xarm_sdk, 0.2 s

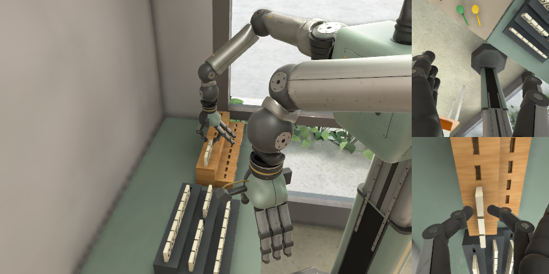R 352 -553 948, -1 -1 -100, -88 48 0, 21, tips 0 -20 145, 23 102 130, 0 18 146, -23 102 130. L 478 163 1250, 0 0 -100, 0 -100 0, 126, tips 0 76 145, 23 -74 147, 0 -74 147, -23 -74 147. Base. Camera 712 567 1796, -24 -78 -58, -95 31 -2
right.set_servo_cartesian([351.9, -553.1, 947.9, 179.8, -0.7, -118.8])
right.set_gripper_position(140)
right.move_thumb(0.0, -20.1, 144.7)
right.move_index(23.0, 102.3, 129.5)
right.move_middle(0.0, 18.4, 146.1)
right.move_ring(-23.0, 102.2, 129.5)
left.set_servo_cartesian([478.2, 163.5, 1250.1, -179.9, 0.2, 0.0])
left.set_gripper_position(850)
left.move_thumb(0.0, 75.7, 144.9)
left.move_index(23.0, -74.1, 146.5)
left.move_middle(0.0, -74.1, 146.5)
left.move_ring(-23.0, -74.1, 146.5)
base.move(0.0, 0.0, 0.0)

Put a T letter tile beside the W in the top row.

right.set_servo_cartesian([358.3, -540.0, 978.5, 179.7, -0.7, -118.8])
right.set_gripper_position(144)
right.move_thumb(0.0, -19.9, 144.5)
right.move_index(23.0, 102.4, 129.5)
right.move_middle(0.0, 18.6, 146.1)
right.move_ring(-23.0, 102.4, 129.5)
left.set_servo_cartesian([477.6, 163.7, 1250.3, -180.0, 0.1, 0.0])
base.move(0.0, -0.1, 0.0)
